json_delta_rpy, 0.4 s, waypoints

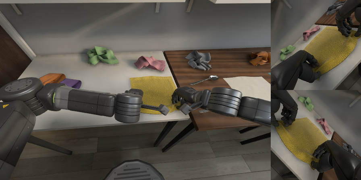R 411 -234 18, 5 2 -100, 97 22 5, 15, tips 15 30 125, 21 60 126, 4 60 125, -13 63 121, -28 62 109. L 416 -46 18, 5 -1 -100, -97 23 -5, 17, tips 15 -29 125, 21 -60 126, 4 -63 125, -12 -60 122, -28 -64 109. Base. Head -5 42. Camera 161 -9 468, 61 -6 -79, -9 -100 1

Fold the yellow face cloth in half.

{"right": {"position": {"x": 4.5, "y": 1.4, "z": -2.8}, "grip": 0.00, "thumb": {"thumb_x": -0.2, "thumb_y": 3.7, "thumb_z": -0.7}, "index": {"index_x": 0.1, "index_y": -10.5, "index_z": -0.6}, "middle": {"middle_x": 0.0, "middle_y": -7.8, "middle_z": 0.2}, "ring": {"ring_x": 0.0, "ring_y": -6.5, "ring_z": 0.0}, "little": {"little_x": -0.1, "little_y": -9.1, "little_z": 0.0}}, "left": {"position": {"x": 4.5, "y": -0.2, "z": -2.7}, "rotation": {"roll": 0.0, "pitch": -0.2, "yaw": 0.1}, "grip": 0.00, "thumb": {"thumb_x": 0.8, "thumb_y": -9.2, "thumb_z": 0.0}, "index": {"index_x": 0.0, "index_y": 9.0, "index_z": 0.2}, "middle": {"middle_x": 0.0, "middle_y": 6.5, "middle_z": 1.0}, "ring": {"ring_x": 0.0, "ring_y": 9.8, "ring_z": 0.1}, "little": {"little_x": -0.1, "little_y": 9.3, "little_z": 0.0}}, "base": {"forward": 0.0, "left": 0.2, "turn_left": 0.0}}
